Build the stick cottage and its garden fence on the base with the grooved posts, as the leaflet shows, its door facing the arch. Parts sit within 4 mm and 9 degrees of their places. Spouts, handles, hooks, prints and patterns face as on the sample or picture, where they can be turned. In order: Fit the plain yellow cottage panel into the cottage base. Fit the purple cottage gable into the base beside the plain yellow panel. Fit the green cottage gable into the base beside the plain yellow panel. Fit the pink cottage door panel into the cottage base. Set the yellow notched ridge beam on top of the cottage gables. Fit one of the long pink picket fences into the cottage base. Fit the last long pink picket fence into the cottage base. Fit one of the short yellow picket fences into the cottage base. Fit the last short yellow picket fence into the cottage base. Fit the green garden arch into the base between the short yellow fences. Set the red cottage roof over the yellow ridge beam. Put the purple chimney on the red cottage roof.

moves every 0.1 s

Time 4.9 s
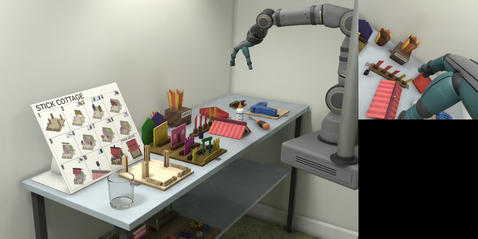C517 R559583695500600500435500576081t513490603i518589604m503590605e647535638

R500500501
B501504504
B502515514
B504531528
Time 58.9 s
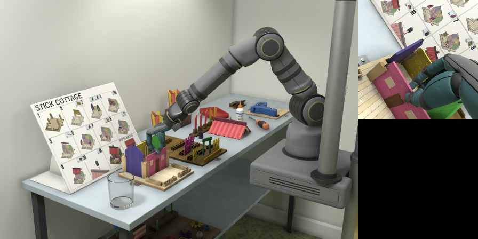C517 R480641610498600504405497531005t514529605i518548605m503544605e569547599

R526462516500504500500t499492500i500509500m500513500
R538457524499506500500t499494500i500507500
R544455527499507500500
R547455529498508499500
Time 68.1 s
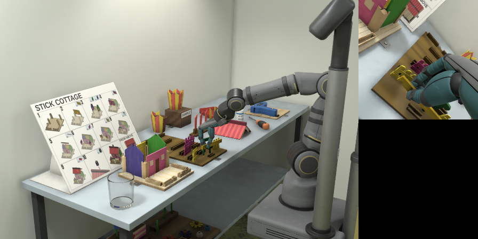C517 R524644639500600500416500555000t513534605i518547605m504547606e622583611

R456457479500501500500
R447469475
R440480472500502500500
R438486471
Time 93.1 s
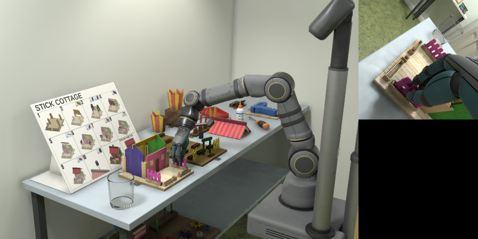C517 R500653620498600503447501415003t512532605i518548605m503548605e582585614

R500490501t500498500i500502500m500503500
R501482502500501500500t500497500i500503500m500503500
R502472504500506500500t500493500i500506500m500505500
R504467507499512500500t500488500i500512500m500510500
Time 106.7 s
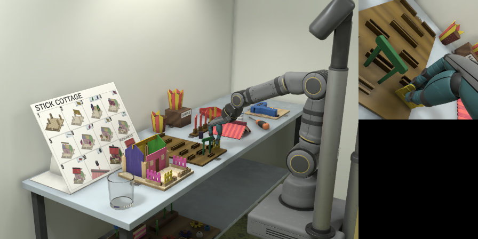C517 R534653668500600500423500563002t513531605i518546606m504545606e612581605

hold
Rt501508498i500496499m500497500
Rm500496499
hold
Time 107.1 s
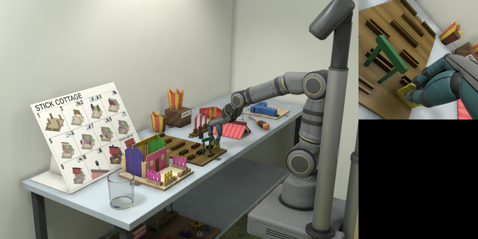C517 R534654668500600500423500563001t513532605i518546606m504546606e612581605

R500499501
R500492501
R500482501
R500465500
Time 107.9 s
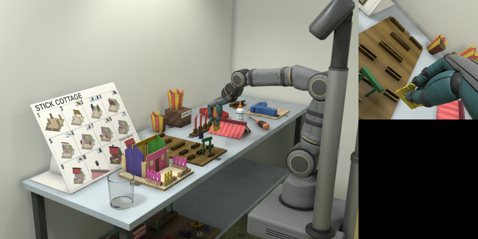C517 R533631665500600500423500563001t513532605i518546606m503545606e616581603

R477477457
R470498446500498500500e505502496
R468509442500498500500
R468515442500498500500
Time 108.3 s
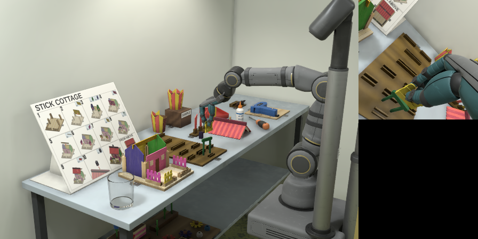C517 R524629647500600500421500562001t513532605i518546606m503545606e618582601

R469516441500498500500
R469517441500498500500
R468516441500498500500
R468516442499498500500
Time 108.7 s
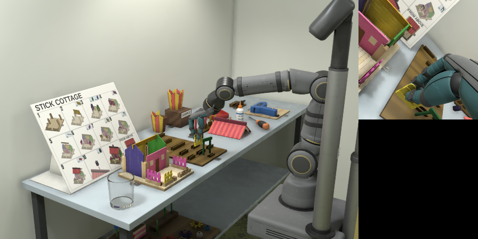C517 R514635627501600501420500560001t513532605i518546606m503545606e614581601

R469516443499498501500
R473520450499498501500
R478523460
R487525476
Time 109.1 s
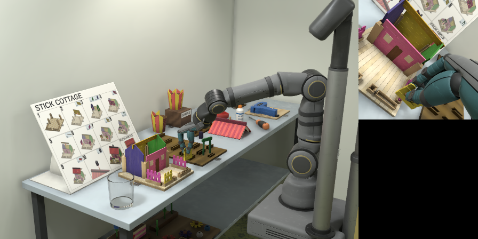C517 R505642610500600500419500559001t513532605i518546606m503545606e606581603

R494522490499499500500
R499515498
hold
hold
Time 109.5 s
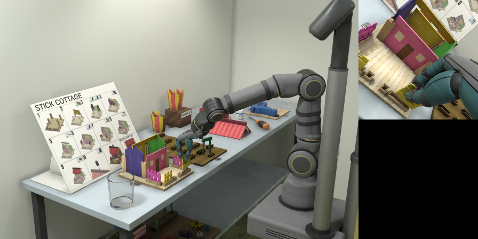C517 R505647608500600500418500558001t513532605i518546606m503545606e603581604

hold
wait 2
R500500501500495502500
R500501501500492504500
R500503501500492504500
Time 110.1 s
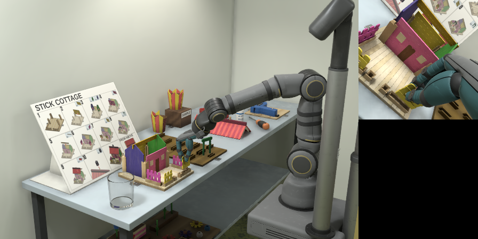C517 R504647608497600500415498553001t513532605i518546606m503545606e605581603

R500505502
R500508501
R500509501
R500510501
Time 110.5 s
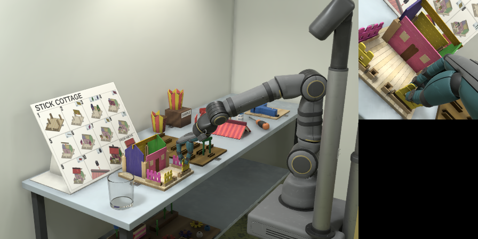C517 R504650608496600500414497551001t513532605i518546606m503545606e605581603

R500510501
R500510501
R500508501
hold
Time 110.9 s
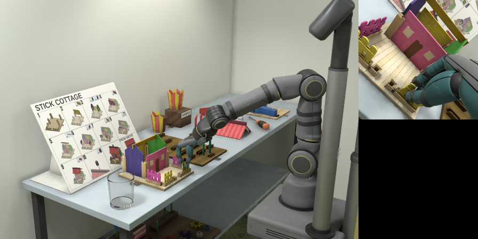C517 R504653608496600500414497551001t513532605i518546606m503545606e604581603

hold
hold
R500500501t500503499i500497499m500499500
R500499501t499500500i500499500m500500501
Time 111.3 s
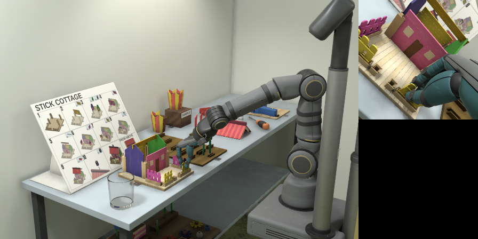C517 R504653608496600500414497551002t513532605i518546606m503546606e604581603

R500498501t500499500i500501500m500501500
R500496501t500499500i500502500m500502500
R500490501t500498500i500503500m500503499
R501481502t500497500i500503500m500503500
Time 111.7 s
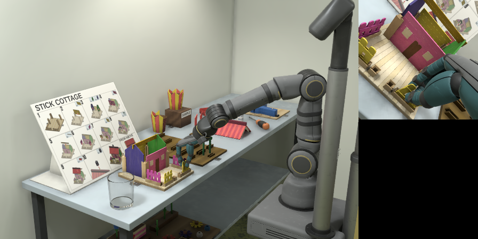C517 R504651608496600500414497551006t513530605i518548606m503548606e604581603

R503468508500501500500t500493499i500508499m500508499
R507460517500503500500t500489499i500512499m500512500
R515466534500507499500t500490499
R523480549500511499500i499507500m500507500
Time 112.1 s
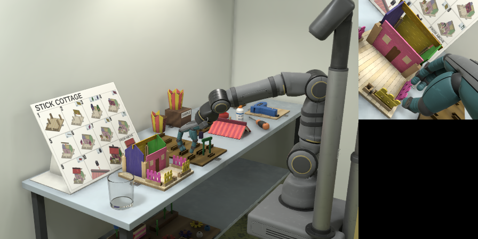C517 R507640615497600500417497555027t513520604i518559605m503559605e609581602

R528492560500513498500
R529497563500514498500
R530498564500514498500
R529498563500514499500
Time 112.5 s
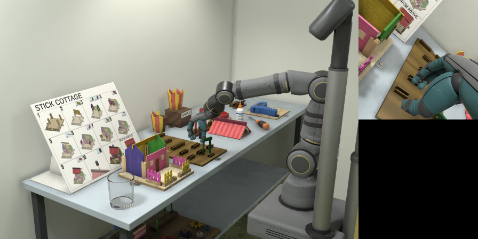C517 R517638636498600500427499568030t513518604i517560605m503561605e613581601

R529499561500513499500
R526500556500512498500
R519505540500509499500
R510511524
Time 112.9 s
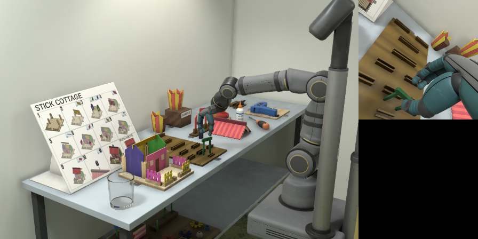C517 R525639654500600500436500577030t513518604i517561605m503561605e613581601

R504511509
R501507503501501499500
hold
hold
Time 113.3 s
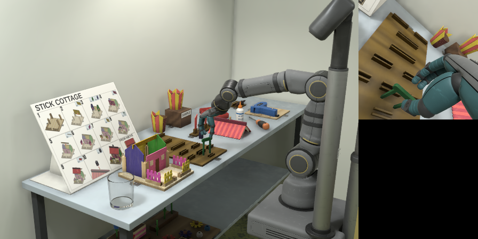C517 R525641655500600500437500578030t513518604i517561605m503561605e613581601

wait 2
R499505501t500503500i500497500m500497500
R499510501t500505500i500495500m500495500
R500513501i500495500m500495500
R500511501t500504500i500495500m500495500
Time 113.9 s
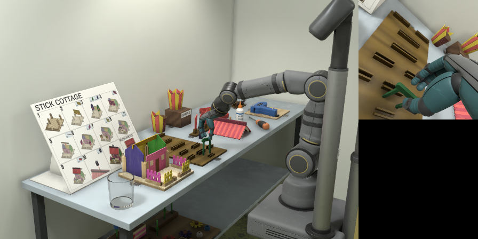C517 R525644655500600500437500578022t513522604i517557605m503557605e612581602

R500507501t500504500i500495500m500495500
Ri500495500m500495500
Rt500503500i500494500m500495500
R500500500t500504500i500494500m500495500
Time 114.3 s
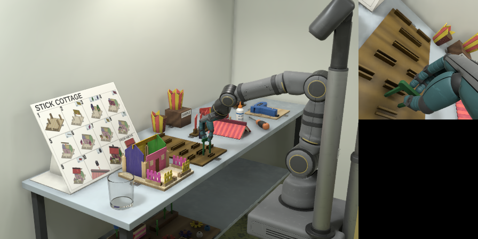C517 R525646655500600501437500578013t513526604i517551606m503551605e612581602

Ri500494500m500495500
Rt500504500i500494500m500495500
Rt500504500i500494500m500495500
Rt500504500m500495500
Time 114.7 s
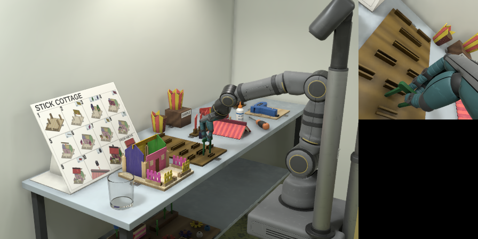C517 R525646655500600500437500578004t513529605i517545606m503546606e612581602

Rt500503499i500497498m500499499
Rt500505498i500497498
Ri500498499
Rt501505498i500500499
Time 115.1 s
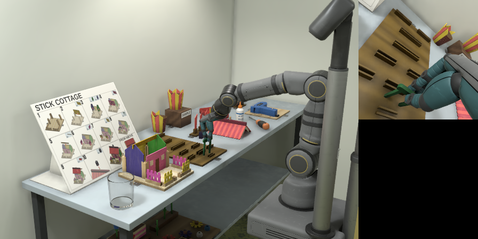C517 R525646655500600500437500578003t512528605i518542605m503545605e612581602

hold
R500499501
R500491501
R499482499
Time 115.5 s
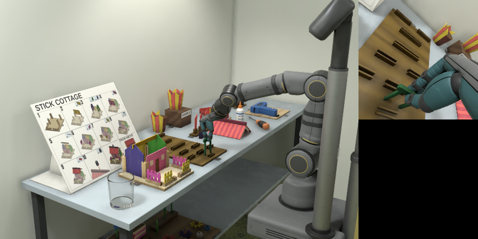C517 R525645655500600500437500578003t512528604i517542605m503545605e612581602

R494473489499498500500
R487469477499496500500
R479470461500494500500
R474474450500493500500
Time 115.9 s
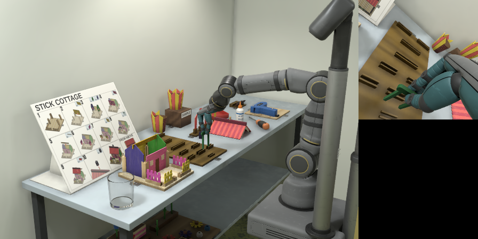C517 R522635648500600500434500576003t512528604i517542605m503545605e613581601

R471478444500492500500
R470480442499492500500
R470480442500492500500
R470480441500492500500
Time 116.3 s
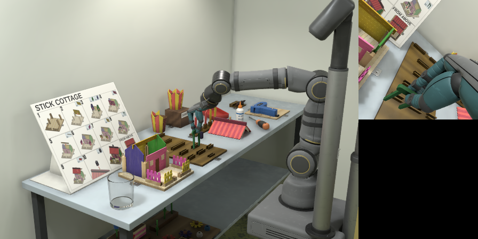C517 R512628629500600500428500569003t512528604i517542605m503545605e611581601

R470480441500491500500
R470482442499491501500
R472489446499492501500
R475499451499493501500
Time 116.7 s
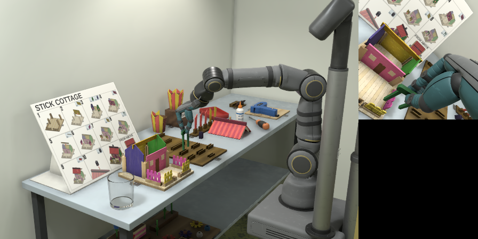C517 R503622608500600500421500562003t512528604i517542605m503545605e603581604

R482515465500495500500
R489527479
R495534492t502505499
R498534498
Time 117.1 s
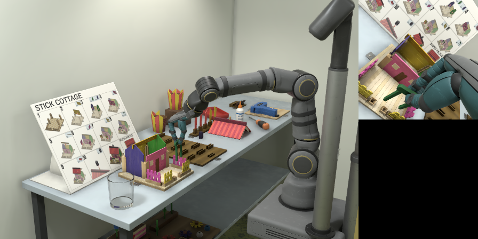C517 R498629598500600501419500558003t512528604i517542605m503545605e597581605

R500531500
R500525501
R500516501
hold
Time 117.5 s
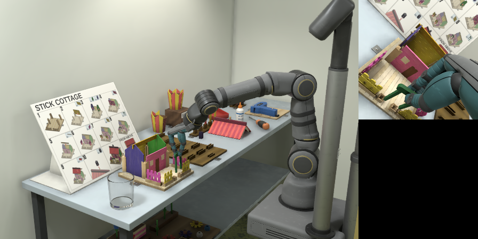C517 R498638598500600500419500558003t513528604i517542605m503545605e596581605

hold
hold
R500500503498506502500
R499501504497512503500
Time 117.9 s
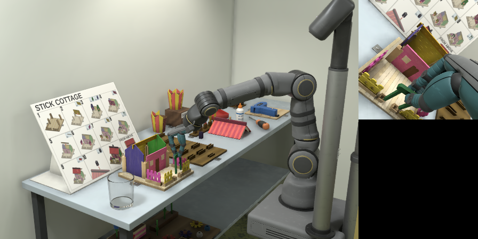C517 R498639598499600500419500559003t513528604i517542605m503545605e596581605

R499503504498512503500
R499503502499507502500
R499503501
R500503501
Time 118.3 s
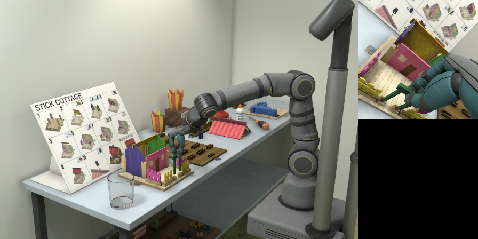C517 R497640599496600498426499567003t513528604i517542606m503545605e595582605

R500506501
R500508501
R500510501
R500510501
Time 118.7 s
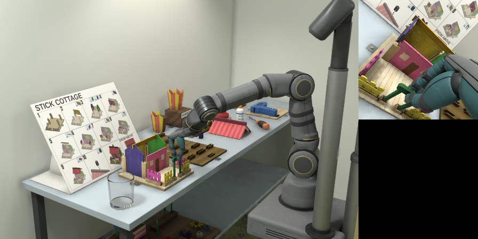C517 R497642599496600498426499567003t513528604i518543606m503545605e595582606

R500509501
R500507501
R500504501
hold
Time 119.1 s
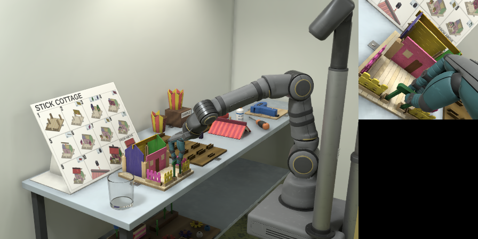C517 R497645599497600498426499567003t513528604i518543606m503546605e594582606

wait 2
R500499501t501503499
R500498501t500499500i500501500
Rm500501500
R500496501t500498500i500502501m500502500
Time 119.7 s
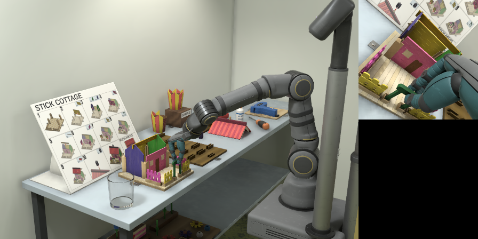C517 R497645599496600498426499567005t513527604i517542605m503545605e594582606

R500490501t500498500i500504501m500503500
R501483504500501500500t500498500i500505501m500504500
R508481518500506500500t500492500i500513500m500509500
R516485534500511499500t500488500i500518499m500514500
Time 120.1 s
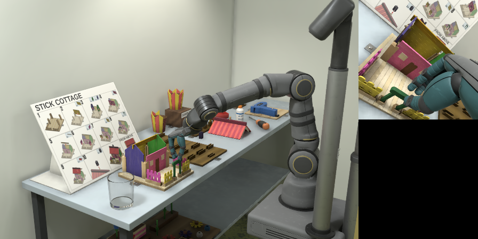C517 R498641600496600498427499568012t512524605i517547606m503550605e596582605

R524490550500516499500t500489500i500517499m500513500
R527495557500518499500t500494500m500509500
R529497561500519500500t500499500
R529498562500519500500i500501500
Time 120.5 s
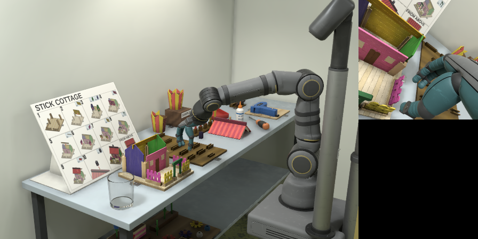C517 R506638618497600499442499581037t512514605i517564605m503563605e603581604

R530497562500519499500
R529497562500519499500
R529497562500519499500
R529498562500520499500
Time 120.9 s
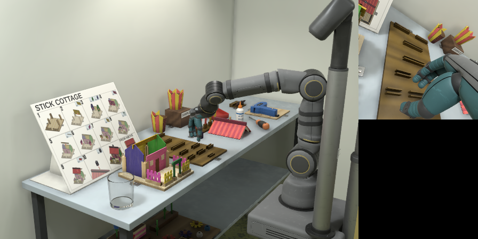C517 R515637639497600499461500592036t513515605i517564605m503563605e606581603

R529498562501520499500
R529498562501520499500
R529498562501519499500
R529498562500519499500
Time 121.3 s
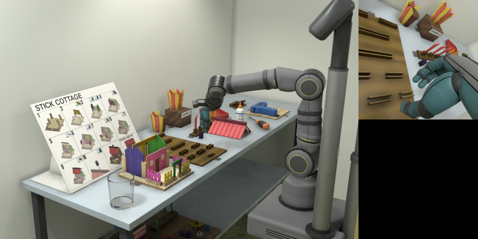C517 R525637661498600500484500599036t513515605i517564605m503563605e605581605

R529498562500519499500
R529498562500519499500
R529497562500519499500
R529497562500519500500
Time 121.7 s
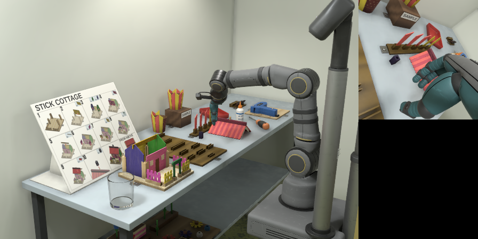C517 R534636682499600500506500600036t513515605i517564605m503563605e600581611

R529498562500519500500
R529498562500519500500
R529498561500519499500
R529498561501519499500
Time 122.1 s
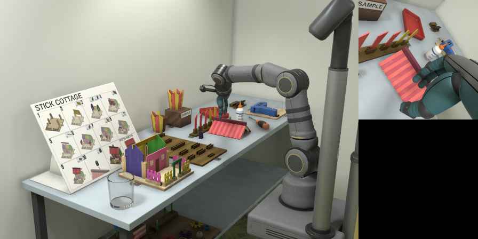C517 R543635703499600499529501596036t513515605i517564605m503563605e593584621

R528500560501519499500
R527503557501518499500
R520514543500514500500
R512524527500508500500
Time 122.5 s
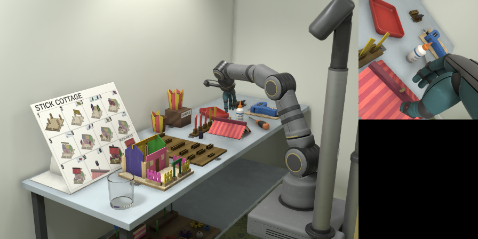C517 R552636723500600499548500588036t513515605i517564605m503563605e586590634

R505528511
R501524504501501500500
R500515500
R500507500
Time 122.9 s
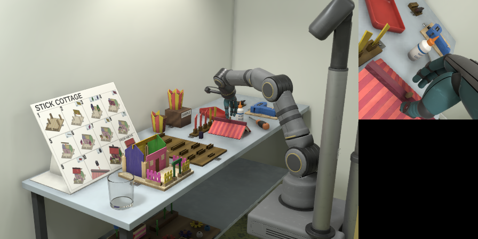C517 R553644726500600500551500586036t513515605i517564605m503563605e585592636

R500502500
hold
hold
R499505500t500503500i500497500m500498500
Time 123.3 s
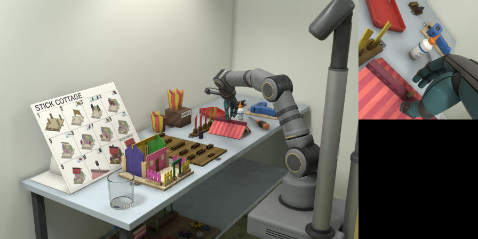C517 R553645726500600500551500586036t513515605i517564605m503563605e585592636

R500510500t500506500i500495500m500495500
R500513500i500495500
R500512500t500505500i500495500m500496500
Rt500504500i500495500m500496500
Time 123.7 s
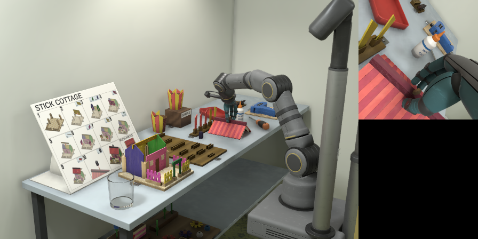C517 R553649726500600500551500586025t513521605i517558605m503558605e585592636

Rt500504500i500495500m500496500
Rt500504500i500495500m500496500
Rt500504500i500495500m500496500
Rt500505500i500495500m500496500
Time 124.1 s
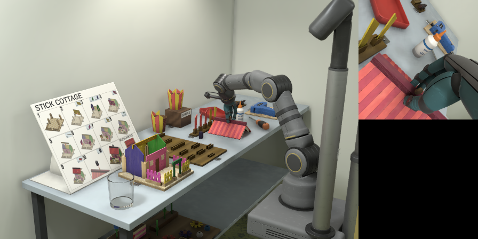C517 R553649726500600500551500586015t513525605i517552605m503554605e584592636

R500500500t500505500i500494500m500496500
Rt500505500i500494500m500495500
Rt500501500m500495500
Ri500499499m500495500
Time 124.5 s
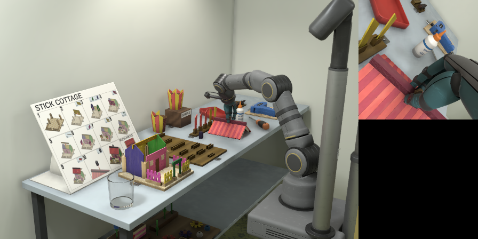C517 R553649726500600500551500586009t513527605i518548606m503549605e584592636

Rt500503499i500497499m501500500
Rt501509497i500495498m500500499
Rt501513496i500492498m500499499
Rt501515495i499490496m500497498
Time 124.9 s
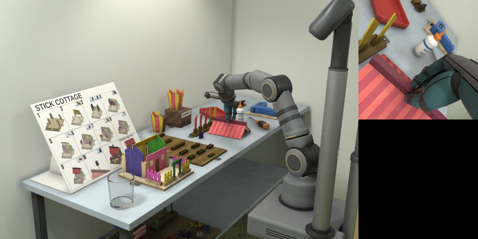C517 R553649726500600500551500586008t513529604i518548606m503549605e584592636

R500499500t501513496m500496498
R500492500
R500483498500499500500i500491497
R500472486500496500500m500497499
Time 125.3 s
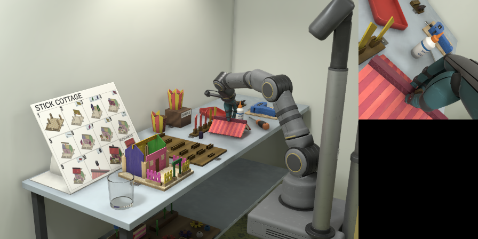C517 R553646725500600500551500586007t512529605i518547606m503549605e585592636

R499468472500492500500
R497471454500488500500
R494479443500484500500
R486485438499481500500
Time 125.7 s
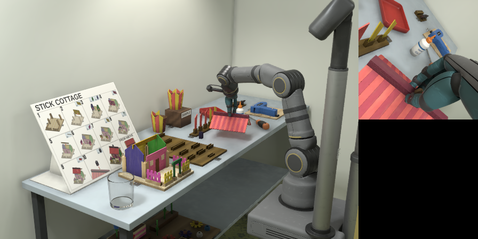C517 R552637710500600501538500593007t512529605i518547606m503549605e592585625

R478488440499480500500
R468488444499479500500
R461488447500479500500
R456487450500479500500
